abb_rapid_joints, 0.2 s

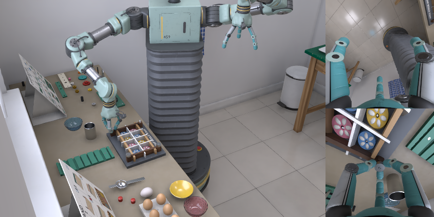R joints 75 58 -112 102 -127 69 -83, 416 -350 62, -1 -1 -100, 42 -91 0, 20, tips 0 -18 147, 16 9 146, -15 9 147. L joints 124 59 -89 118 -111 138 -58, 358 289 506, 0 0 -100, 34 -94 0, 142, tips 0 82 147, 71 -41 147, -71 -41 147. Torso joints 477. Base. Camera 1908 -127 1200, -83 3 -56, 4 100 -1
T_ROB_R: MoveAbsJ [74.6,57.8,-112.1,102.4,-126.9,68.9,-82.5], vmax, fine, tool0;
T_ROB_R: g_MoveTo 19.5;
T_ROB_R: Set_thumb [0.0,-18.0,146.7];
T_ROB_R: Set_index [15.5,8.6,146.2];
T_ROB_R: Set_middle [-14.9,9.3,146.6];
T_ROB_L: MoveAbsJ [124.3,58.6,-88.7,118.0,-111.1,137.6,-57.8], vmax, fine, tool0;
T_ROB_L: g_MoveTo 142.1;
T_ROB_L: Set_thumb [0.0,82.0,146.6];
T_ROB_L: Set_index [71.1,-41.0,146.5];
T_ROB_L: Set_middle [-71.1,-41.0,146.5];
Set_torso [477.3];
Set_base [0.0,0.0,0.0];

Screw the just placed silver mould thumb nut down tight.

T_ROB_R: MoveAbsJ [70.2,58.8,-105.4,102.7,-129.6,72.3,-48.2], vmax, fine, tool0;
T_ROB_R: g_MoveTo 4.8;
T_ROB_R: Set_thumb [0.0,-7.7,142.3];
T_ROB_R: Set_index [3.7,2.5,140.2];
T_ROB_R: Set_middle [-3.4,0.9,140.4];
T_ROB_L: MoveAbsJ [124.4,58.5,-88.8,117.9,-111.1,137.6,-57.9], vmax, fine, tool0;
Set_base [-0.1,0.0,0.0];
